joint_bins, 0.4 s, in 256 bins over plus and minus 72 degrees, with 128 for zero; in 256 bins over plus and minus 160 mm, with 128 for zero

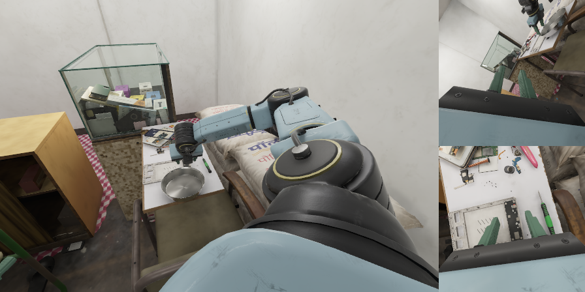R joints 56 80 -78 101 -135 62 85, 437 -556 761, 37 -40 -84, -74 -67 0, 54. L joints 22 6 -23 96 -94 53 48, 481 -53 886, 27 -96 0, -30 -8 -95, 30. Torso joints 186. Camera 59 -79 1236, 36 -74 -57, -90 -44 0

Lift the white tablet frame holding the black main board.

126 125 127 122 127 124 128 126 128 128 128 128 128 128 128 68 128
